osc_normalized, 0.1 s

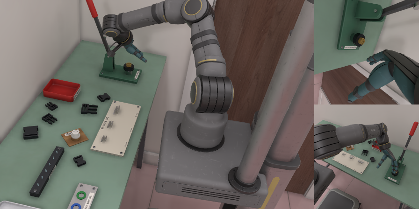R 298 -381 132, -78 -2 -63, 30 -89 -35, 81, tips 13 -10 103, 18 89 104, 3 90 105. Base. Camera 198 792 827, 1 -79 -61, -99 -10 12

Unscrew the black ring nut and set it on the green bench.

[-0.006, -0.051, 0.008, -0.052, -0.113, -0.143, -1.00, 0.000, 0.000, 0.000, 0.000, 0.000, 0.000, 0.000, 0.000, 0.000, 0.000, 0.000, 0.000]
